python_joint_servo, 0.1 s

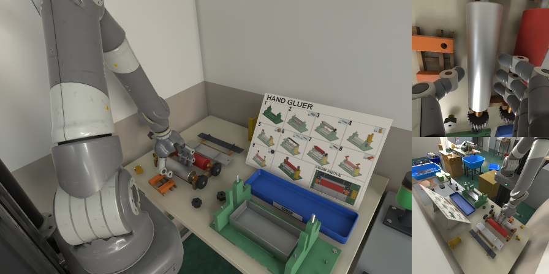R joints -58 31 -15 128 1 18 30, 399 293 898, 16 1 -99, 98 9 16, 56, tips 0 -41 176, 30 39 178, 0 39 178, -30 39 178. Torso joints 816. Base. Camera 21 -365 1518, 53 64 -55, 72 -68 -10
arm.servo_j([-1.007, 0.532, -0.258, 2.229, 0.022, 0.319, 0.524])
arm.gripper.move(0.056)
arm.move_thumb(0.000, -0.041, 0.176)
arm.move_index(0.030, 0.039, 0.178)
arm.move_middle(0.000, 0.039, 0.178)
arm.move_ring(-0.030, 0.039, 0.178)
torso.move(0.816)
base.move(0.000, 0.000, 0.000)

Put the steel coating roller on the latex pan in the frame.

arm.servo_j([-1.001, 0.537, -0.253, 2.231, 0.026, 0.308, 0.524])
arm.move_thumb(0.000, -0.041, 0.175)
